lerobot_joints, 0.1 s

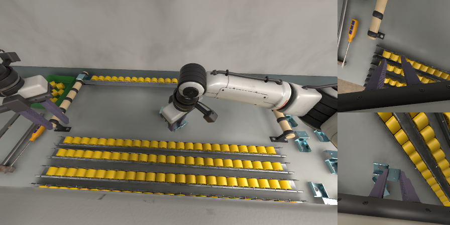R joints 71 21 -83 107 67 -88 41, 413 -8 68, 13 11 -99, -69 73 -1, 33. L joints 74 85 -73 119 89 -92 -117, 360 398 138, 1 0 -100, 49 -87 0, 40. Torso joints 387. Base. Head 3 54. Camera 143 4 526, 58 3 -81, 5 -100 0
{"right_j1.pos": 71.5, "right_j2.pos": 20.9, "right_j3.pos": -82.8, "right_j4.pos": 107.4, "right_j5.pos": 66.9, "right_j6.pos": -88.3, "right_j7.pos": 41.1, "right_grip.pos": 26, "left_j1.pos": 74.5, "left_j2.pos": 84.7, "left_j3.pos": -72.7, "left_j4.pos": 118.8, "left_j5.pos": 89.3, "left_j6.pos": -92.0, "left_j7.pos": -116.7, "left_grip.pos": 31, "t1.pos": 387.4, "forward.pos": 0.0, "left.pos": 0.0, "turn_left.pos": 0.0, "pan.pos": 2.8, "tilt.pos": 54.4}

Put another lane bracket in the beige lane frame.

{"right_j1.pos": 69.9, "right_j2.pos": 18.9, "right_j3.pos": -85.4, "right_j4.pos": 105.5, "right_j5.pos": 64.1, "right_j6.pos": -85.2, "right_j7.pos": 40.7, "right_grip.pos": 0, "left_j1.pos": 74.6, "left_j2.pos": 84.7, "left_j3.pos": -72.6, "left_j4.pos": 118.8, "left_j5.pos": 89.5, "left_j6.pos": -92.2, "left_j7.pos": -116.7, "left_grip.pos": 31, "t1.pos": 385.8, "forward.pos": -0.1, "left.pos": 0.0, "turn_left.pos": 0.0, "pan.pos": 3.0, "tilt.pos": 54.3}
